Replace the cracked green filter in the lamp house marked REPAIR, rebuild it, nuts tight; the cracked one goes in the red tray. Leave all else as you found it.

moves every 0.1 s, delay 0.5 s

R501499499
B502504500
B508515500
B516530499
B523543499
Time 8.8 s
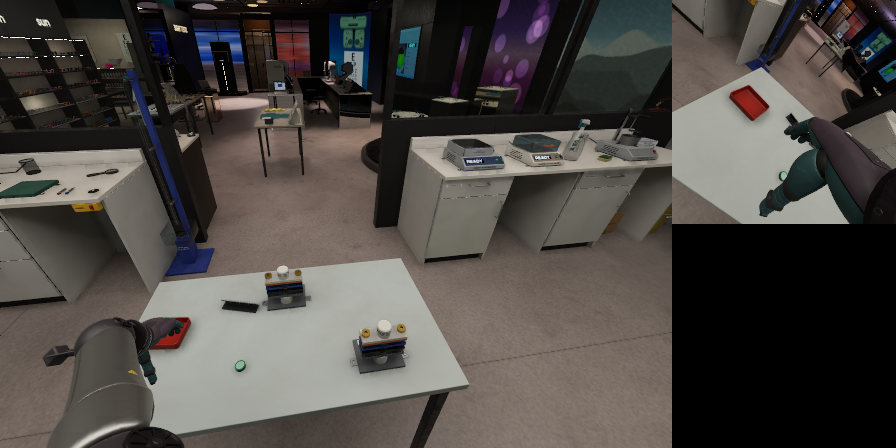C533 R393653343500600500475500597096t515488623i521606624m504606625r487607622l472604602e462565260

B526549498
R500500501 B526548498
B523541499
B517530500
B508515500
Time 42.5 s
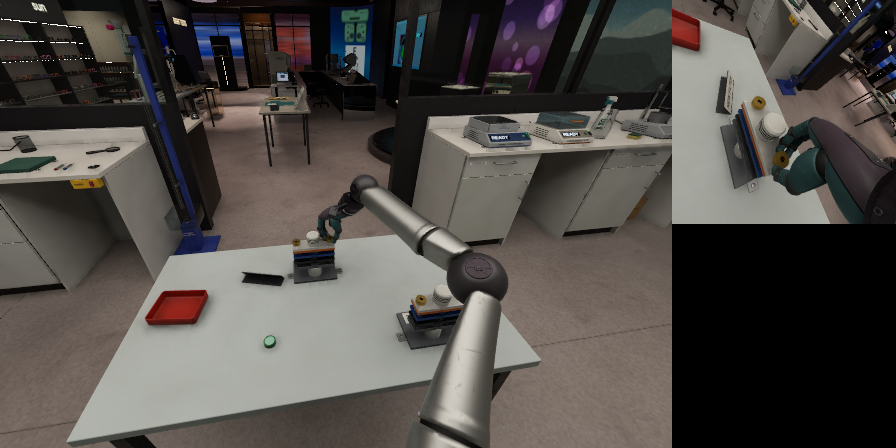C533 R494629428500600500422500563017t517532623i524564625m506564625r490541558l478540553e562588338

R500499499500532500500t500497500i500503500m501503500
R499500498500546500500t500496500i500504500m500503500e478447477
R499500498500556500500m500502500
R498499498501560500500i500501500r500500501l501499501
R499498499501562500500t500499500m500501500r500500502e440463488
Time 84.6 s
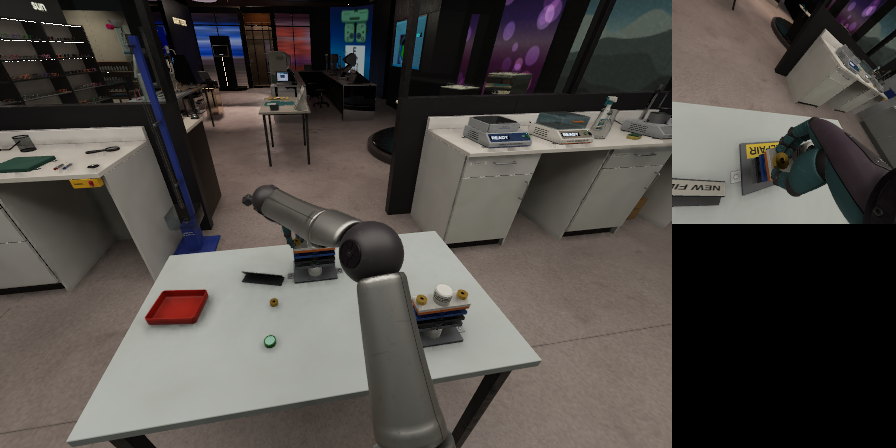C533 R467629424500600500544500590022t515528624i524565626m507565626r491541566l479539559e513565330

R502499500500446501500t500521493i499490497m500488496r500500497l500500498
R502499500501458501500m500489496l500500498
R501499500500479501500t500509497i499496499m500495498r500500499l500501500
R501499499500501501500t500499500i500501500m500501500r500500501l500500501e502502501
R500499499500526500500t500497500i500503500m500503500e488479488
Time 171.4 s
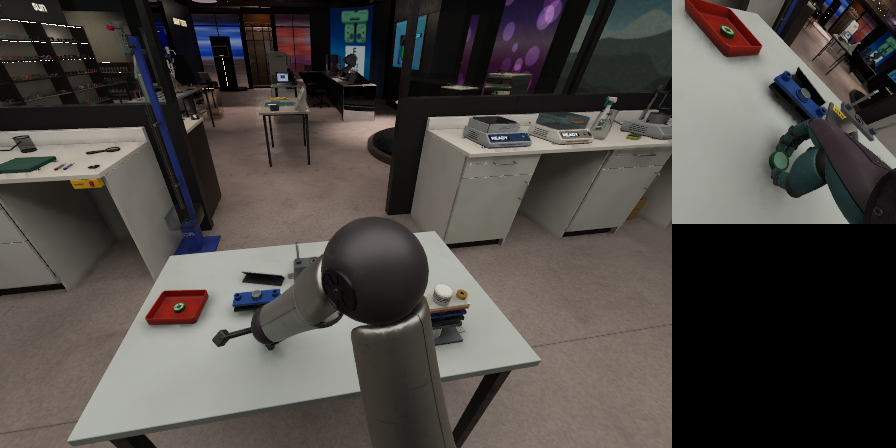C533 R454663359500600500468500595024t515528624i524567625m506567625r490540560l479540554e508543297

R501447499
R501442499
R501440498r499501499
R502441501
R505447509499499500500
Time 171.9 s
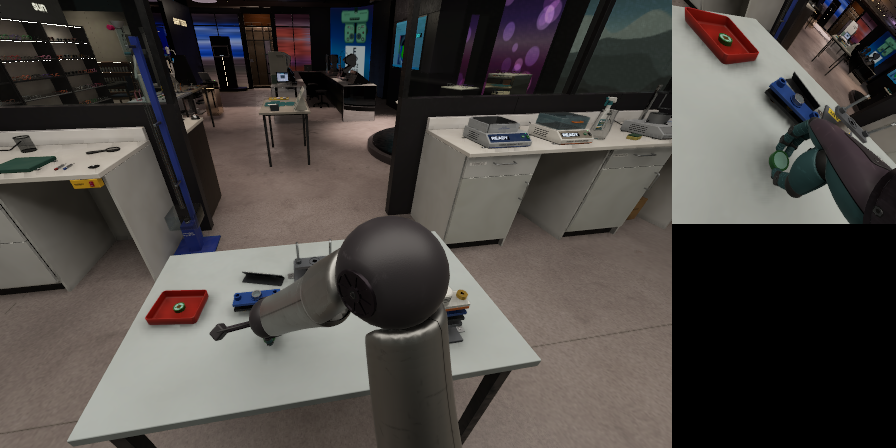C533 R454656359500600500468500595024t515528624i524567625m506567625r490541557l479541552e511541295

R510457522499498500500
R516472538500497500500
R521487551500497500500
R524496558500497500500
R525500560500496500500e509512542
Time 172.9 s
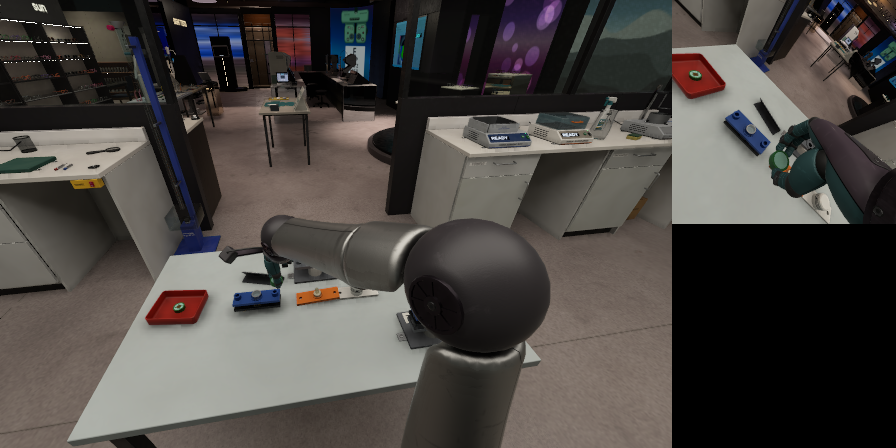C533 R462623381500600499464501593024t515528624i524567625m506567625r490542556l478541551e525538291

R525500559500497501500
R523505556500497501500
R521511550501497500500
R514524535
R508534519501499500500
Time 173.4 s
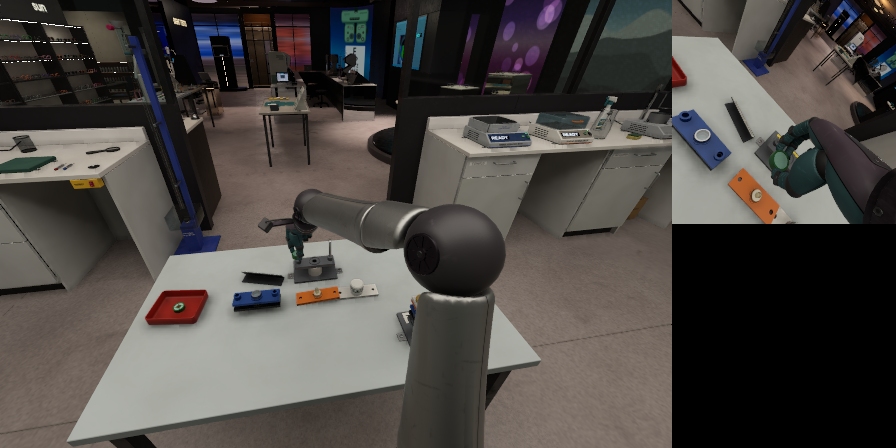C533 R473623407501600500459501591024t516528624i524567625m506567625r490542556l478542551e531547310

R504542507
R502543501
R501539499
R500530499
R500518499
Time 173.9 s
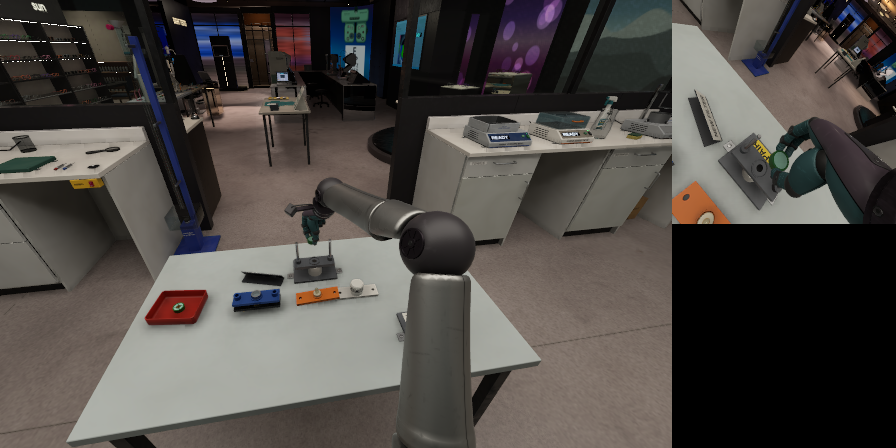C533 R480628425500600499455501589024t516528624i524567625m506566625r490543556l478542551e533557323

R501508499t501518495m500493497
hold
hold
hold
R500499499
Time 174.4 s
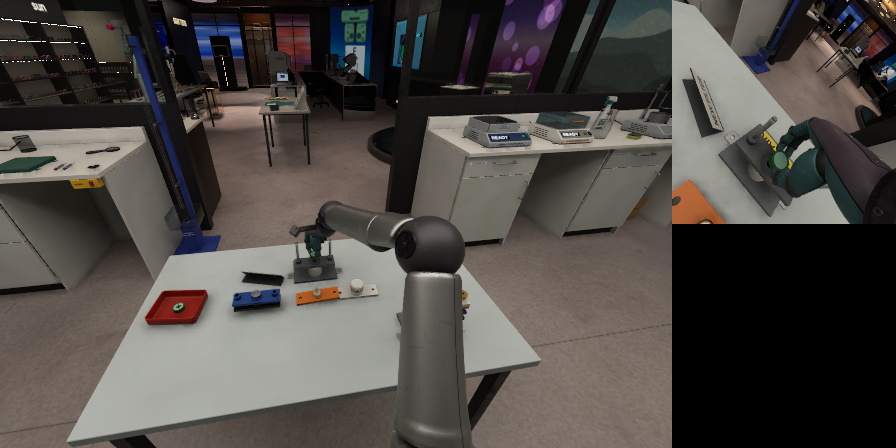C533 R481645426500600500455500589024t516528624i524567625m506566625r490543556l478542551e533562329

hold
R499499499
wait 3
R500502499e503503503
R500505499
R500507499
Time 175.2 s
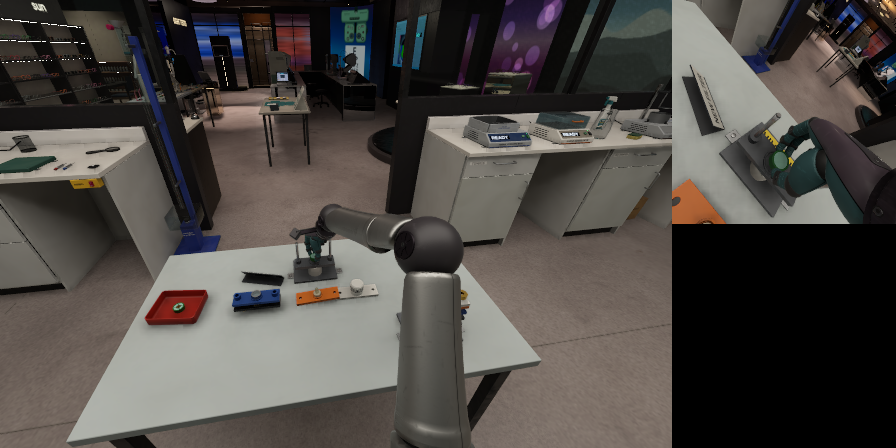C533 R481646426500600500455500589024t516528624i524567625m506566625r490543556l478542551e533563329

R500506499t500513497i499493498m500495498
R500504499t500504499i500498499m500498499
Rt500499500i500501500m500501500
Rt501497500i500503500m500503500
Rt500496500i500505501m500506501
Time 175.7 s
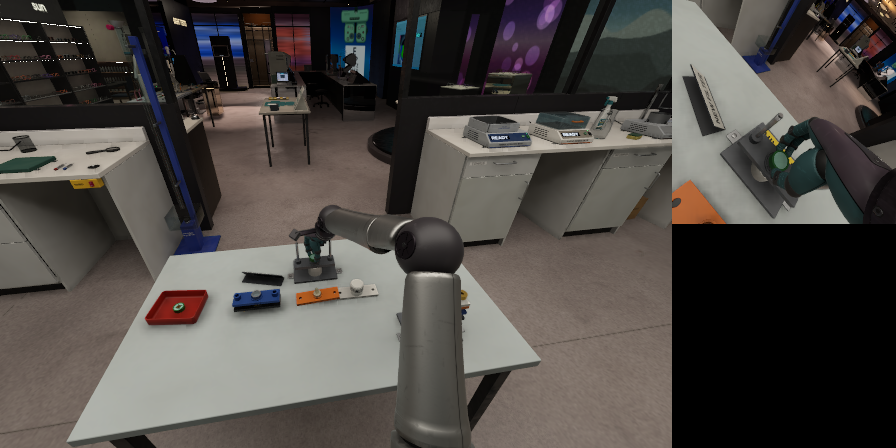C533 R480647426500600500455500589024t516528624i524567625m506566625r490543556l478542551e534563330

Rt500494500i500507500m500509501r500500503l500499502
Rm500509501r500499504l500498505
Rm500507501r500498507l500499504
Rt499498500m500501500r500499504
Rm500499500r500501504l501499503
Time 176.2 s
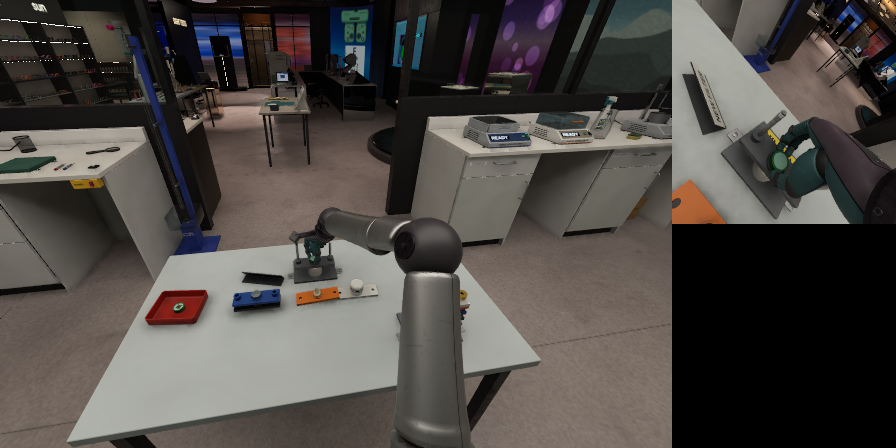C533 R480649426500600500455500589030t516524624i524570625m506568624r490543556l478542551e534564330

Rm500498500r500500502
Rr500500502l501499503
hold
Rr500500501
R501498500r500499501l500500501
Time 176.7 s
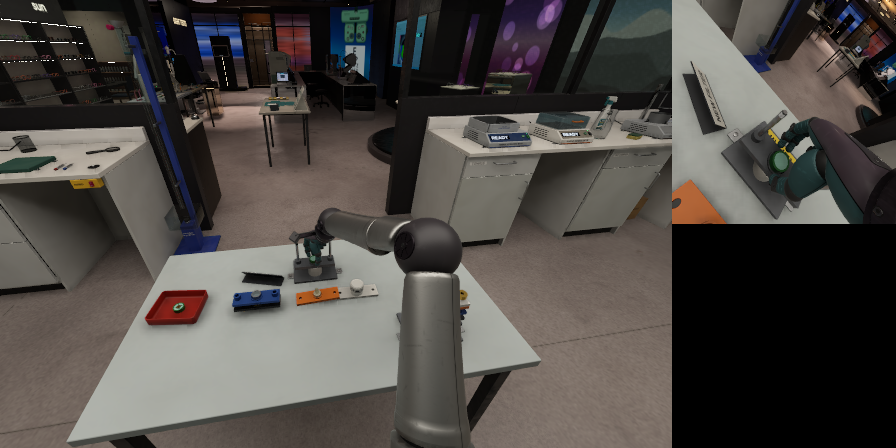C533 R480649426500600500455500589042t515519624i524575625m506576625r490541562l478540556e534564330

R501492500
R501485499r500499501
R500474499
R500465499
R500456499
R499451498t500493500i500506500m500507500
R492456490500502500500
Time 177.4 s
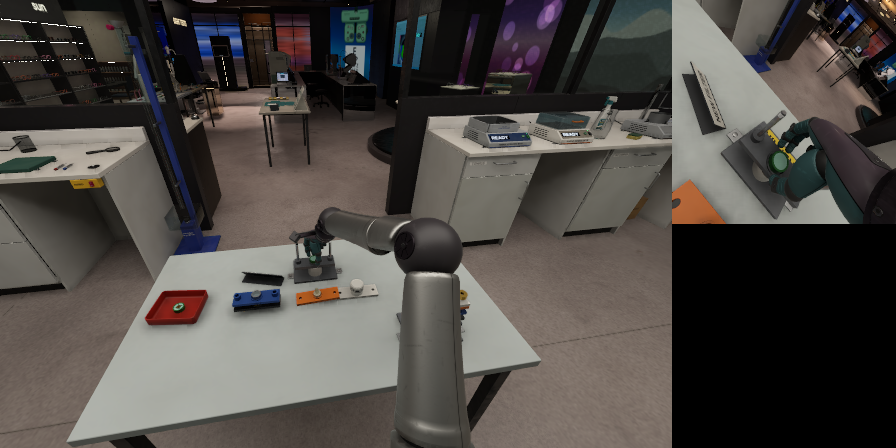C533 R480648427500600500455500589041t515519624i524575625m506575625r490540565l478539559e534563330

R481464482500504500500
R468478471500507500500
R460489464500509500500
R456497459500510500500
R455499458500511500500
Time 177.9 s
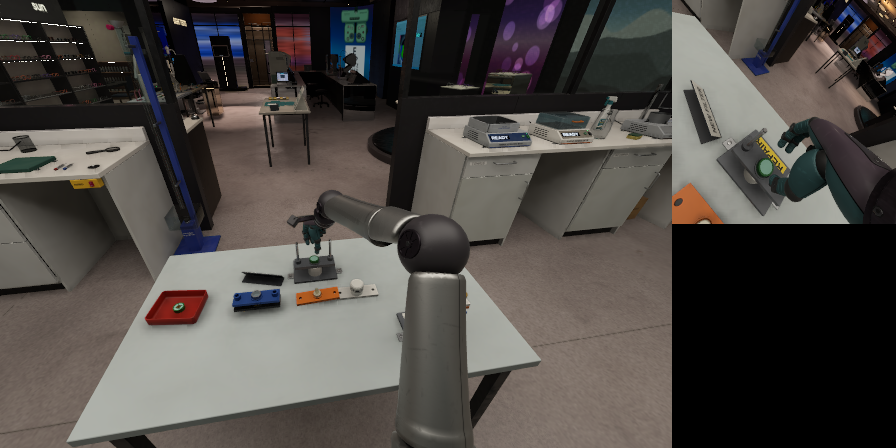C533 R480631426500600500455500589047t515516624i524578625m506578625r490540566l478539560e533558325

R455499458500511500500e470488477
R454499459500511500500
R455500459500511500500
R456504460500510500500
R462517464500509500500
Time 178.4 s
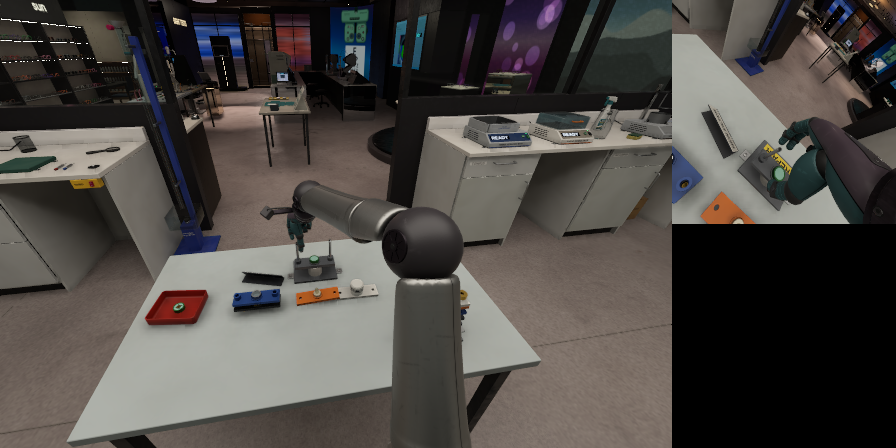C533 R467624415500600500464500593055t515512624i524581625m506582625r490540566l478539560e525551316

R470532471500507500500
R482544482500505500500
R492549491
R498543497
R500532499
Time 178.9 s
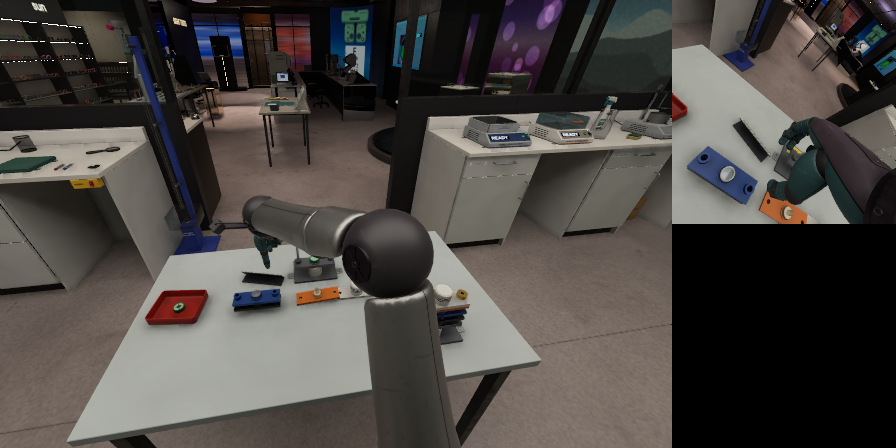C533 R445625396500600500481500598055t515512624i524581625m506582625r490540566l478539560e509547306

R501517499
R501507499
hold
hold
hold
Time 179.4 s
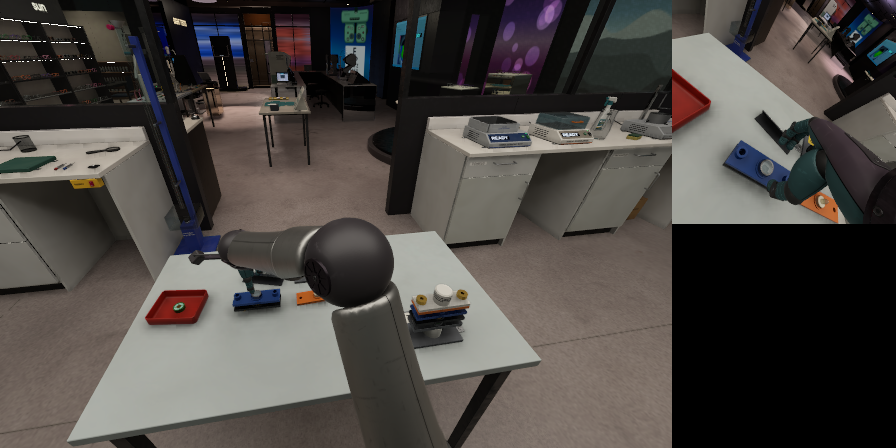C533 R439643390500600500487500599055t515512624i524581625m506582625r490540566l478539560e501550308

hold
hold
R502499500
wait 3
R502506499
R502514499
R502523499
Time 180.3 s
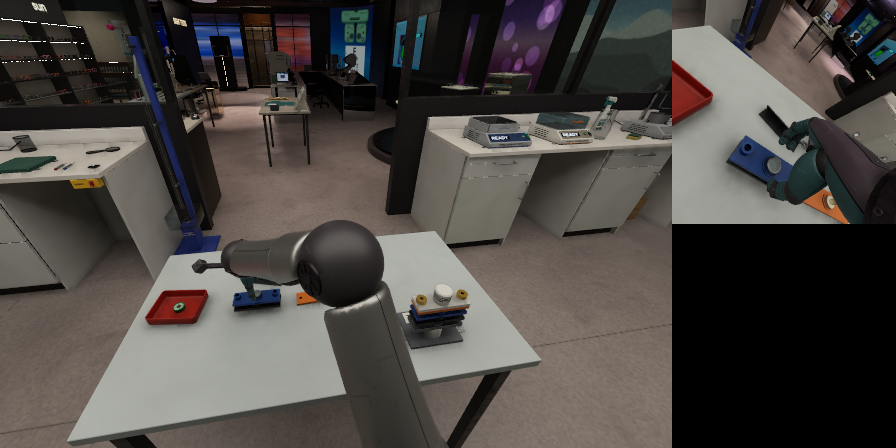C533 R439646390500600500487500599055t515512624i524581625m506582625r490540566l478539560e500551308

R501526499
R501527499
R501525499e491509508
R501519499
R502513500
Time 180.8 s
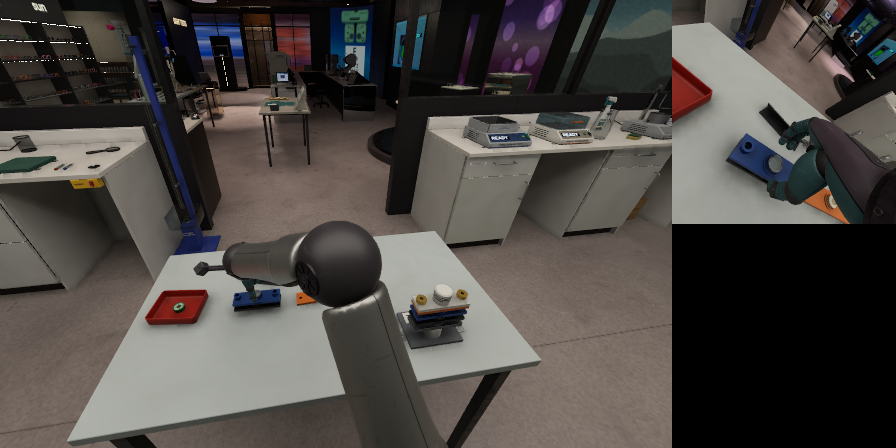C533 R439650390500600500487500599055t515512624i524581625m506582625r490540566l478539560e499552309

R502506500
hold
hold
Rt500507500i499494500m500494500
Rt500502500i499498500m500497500
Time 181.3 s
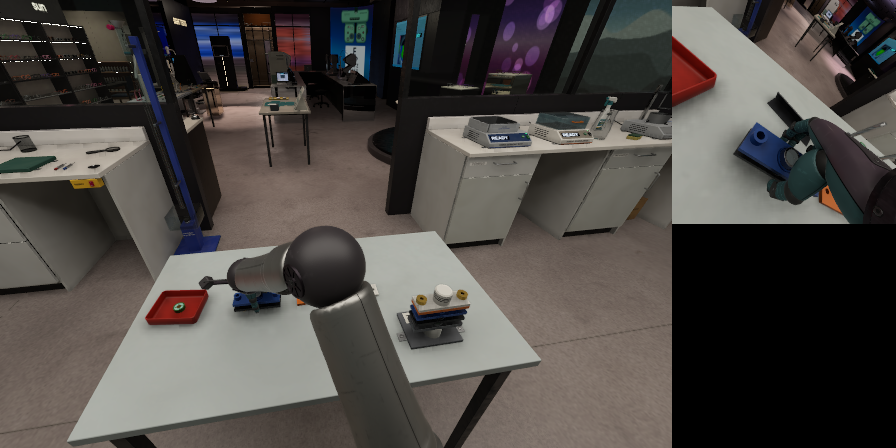C533 R439660390500600500487500599055t515512624i524581625m506582625r490540566l478539560e496555312

Rt501510500i499496500m500496500r500500499l501500499
Rt500504500i500496500m500496500r500500501l501500500
Rt500504500m500495500
Rt500501500i500499500m500499500r500500501
Rt501514498i500495500m500495499r500500498l500501499
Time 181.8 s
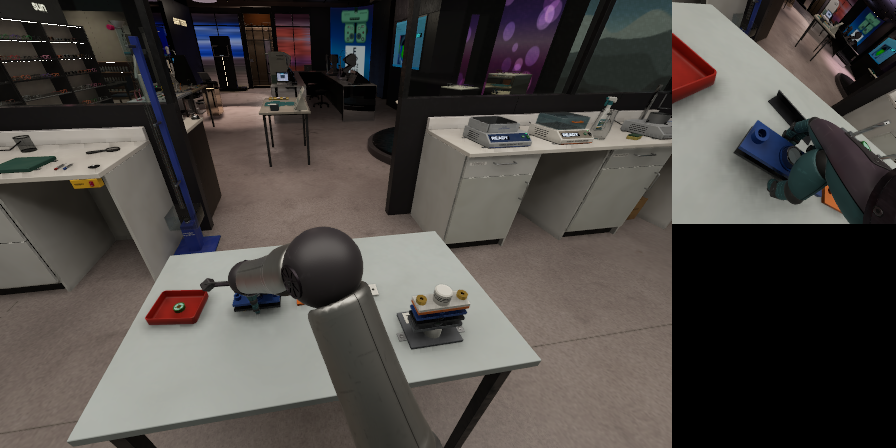C533 R440661390500600500487500599047t515515624i524578625m506578625r490540566l478539560e495556312

Rt502526494i499490498m500490497r500500497l500500497
Rt503532491i499486497m500486496r500500497
Rt503529491i499485496m500486495r500500497l501500497
Rt503531491i498483497m499483495r500500497
Rr500500497l501501498
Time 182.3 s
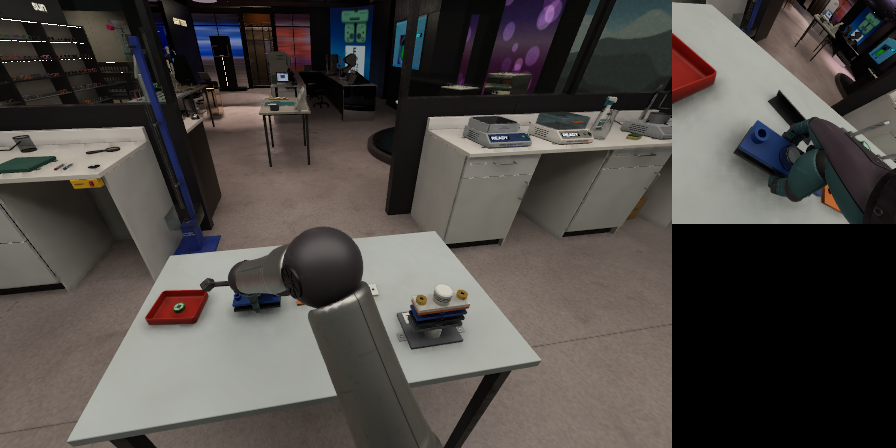C533 R439661390500600500487500599043t515518624i523576625m506576625r490540566l479539559e495556312

Ri498483497r500500497l500500498
Rm500484495l500500498
Rm500485495r500501497l500500498
R501493499
R501485499
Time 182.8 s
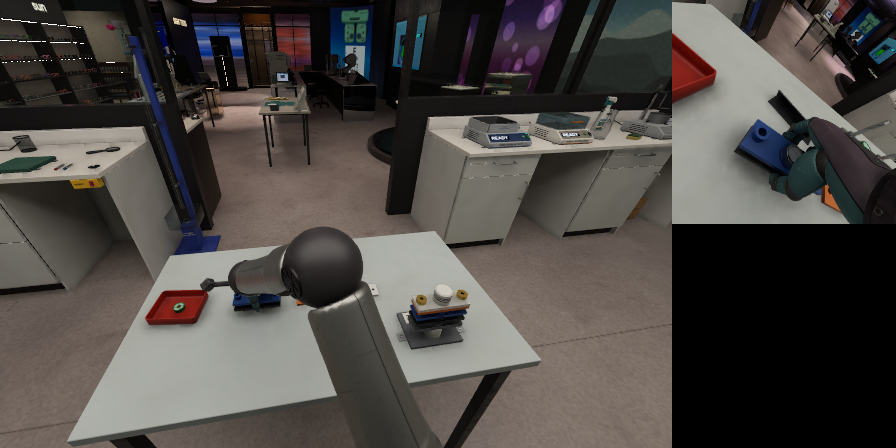C533 R439661390500600500487500599040t515520624i523575625m506575625r490540561l479539555e495556312

R501472500r500501498l500501499
R501462500
R501451499
R501445499r499501499l500501499
R501440499
R502440501
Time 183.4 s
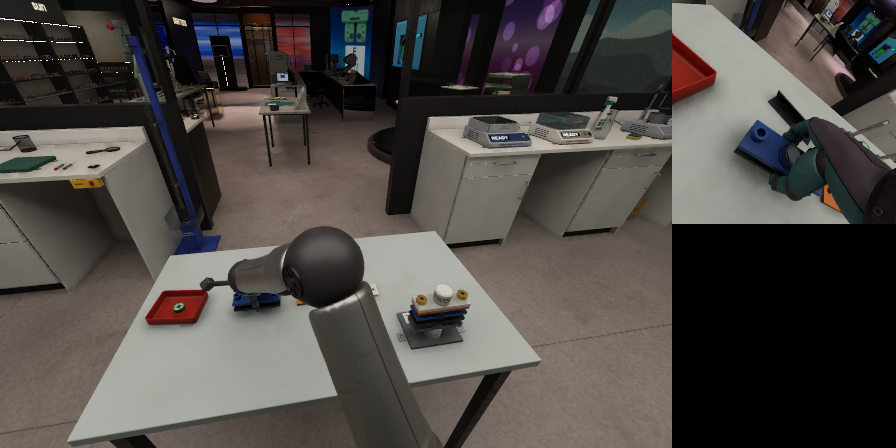C533 R440660390500600500487500599040t515520624i523575626m506575625r490541558l479540553e496555311

R509446506
R518456514
R530472525
R539486533
R545495538e521505517
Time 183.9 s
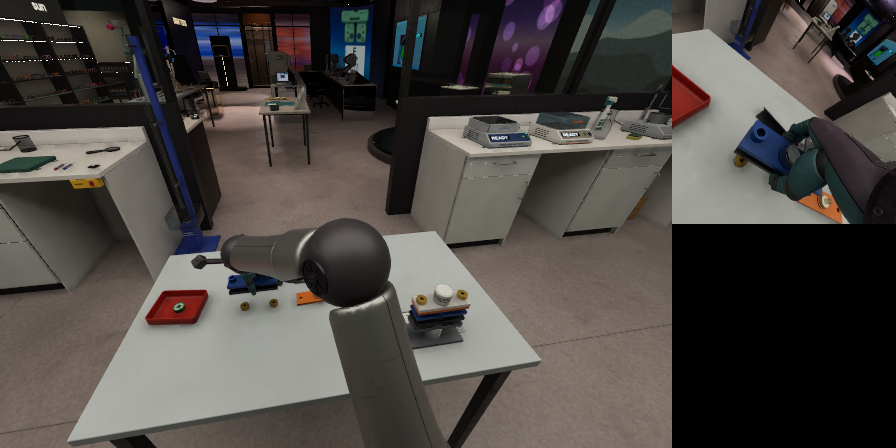C533 R439638390500600500487500599040t515520624i523575626m506575625r490542556l478541551e504548306

R547498540500499500500
R547498540
R547498540
R546498539
R545498538500499501500
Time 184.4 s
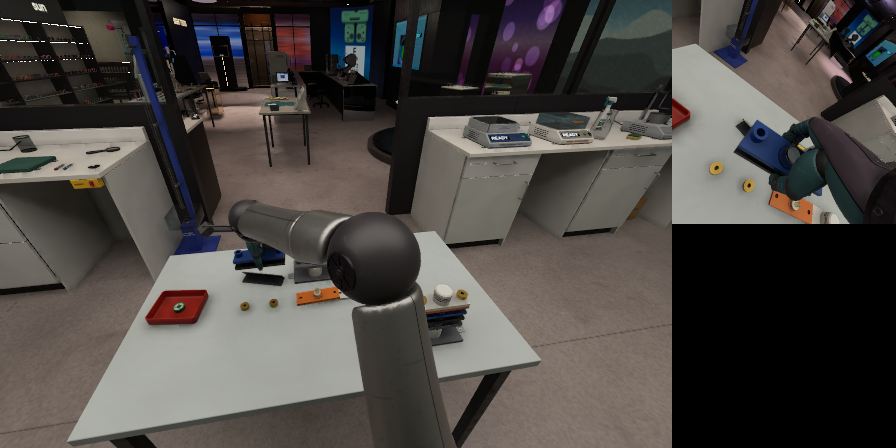C533 R450624399500600500487500599040t515520624i523575626m506575625r490542556l478541551e511547307

R541498534
R535500529
R524504519501500500500
R513508510
R505507503
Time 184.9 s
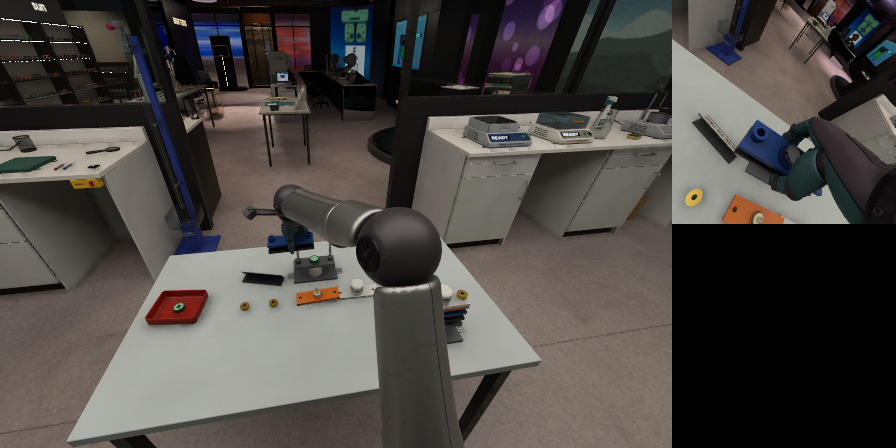C533 R467624415500600500486500599040t515520624i523575626m506575625r490542556l478541551e518550314

hold
hold
hold
hold
hold
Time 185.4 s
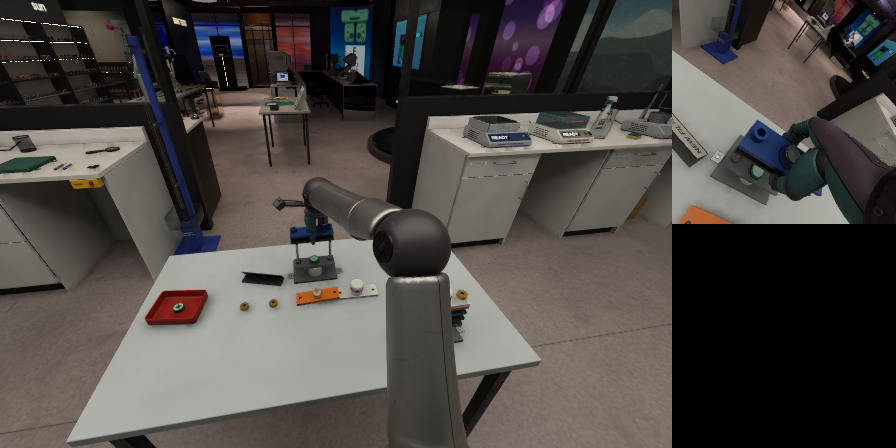C533 R480626426500600500485500599040t515520624i523575626m506575625r490542556l478541551e524554320

R501500498500499500500
R501501498
R501502498
R501503498
R501504498
R501504499
hold
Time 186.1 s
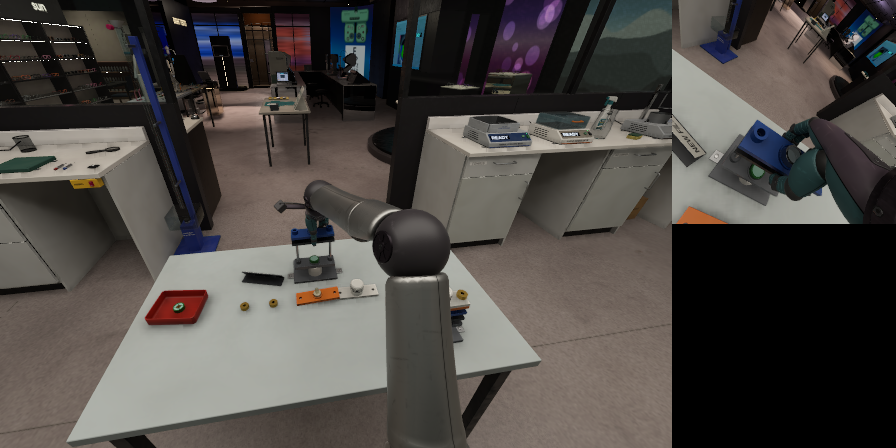C533 R481627426500600500484500599040t515520624i523575626m506575625r490542556l478541551e524555321

hold
hold
hold
R501504499
R501510499
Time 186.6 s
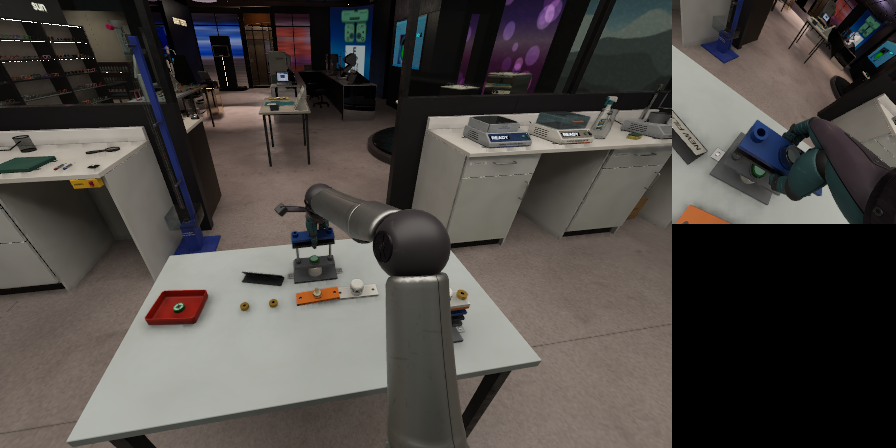C533 R481629426500600500484500599040t515520624i523575626m506575625r490542556l478541551e524555321

R501516499
R501517499
R501517499
R501517499
R500517499
R501517499
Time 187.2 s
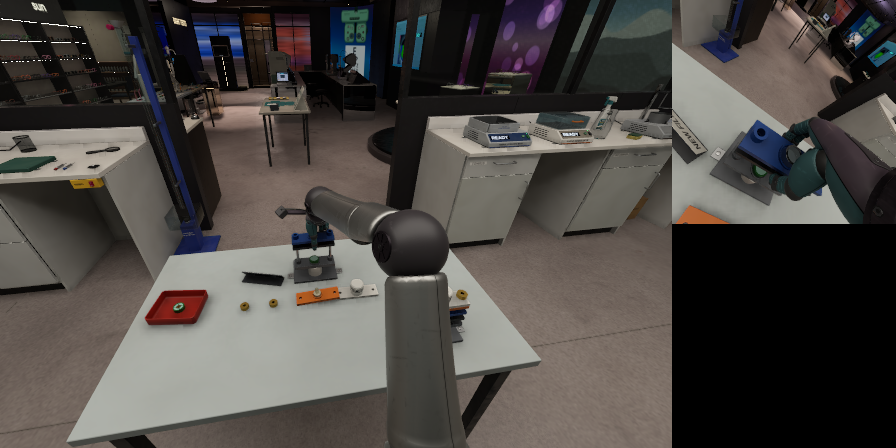C533 R481633426500600500484500599040t515520624i523575626m506575625r490542556l478541551e524556322

R501516499
R501514499
R500510499
R500508499t501524494i499488497m500489497r500501500
Rt500508498i500496499m500496499
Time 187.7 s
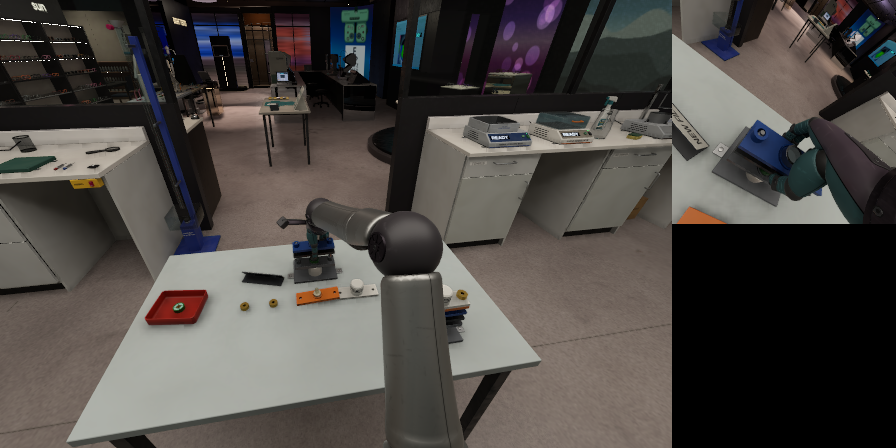C533 R481640426500600500484500599040t515520624i523575626m506575625r490542556l478541551e523557323

R501501499t500499500i500501500m500501500r500499500
Rt500497500i500503500m500503500r500499500
Rt500495500i500505500m500505500
Rt500492500i500508500m500508500r500500503l500500503
Rt500494500i500504500m500505500r500499504l500499503
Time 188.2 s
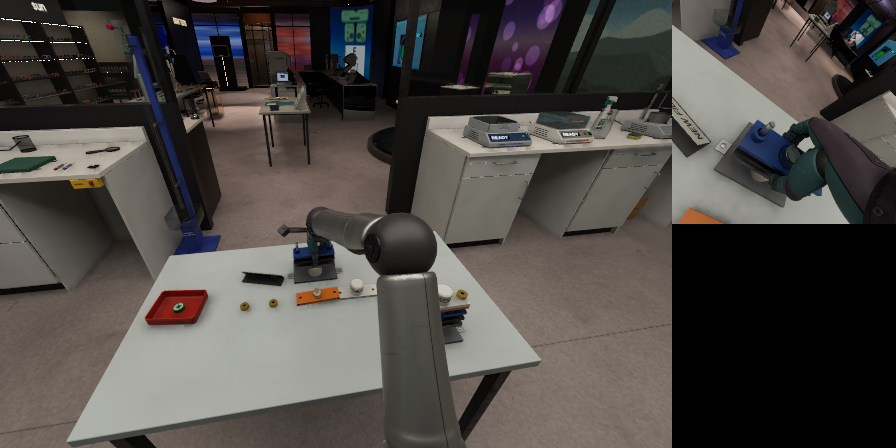C533 R481646426500600500484500599040t515520624i523575625m506575625r490542556l478541551e522559325

Rt500497500m500501500r500499507l501498506
hold
Rr500500504l500500503
Rr500500502l500500502
Rr500500502l500500502
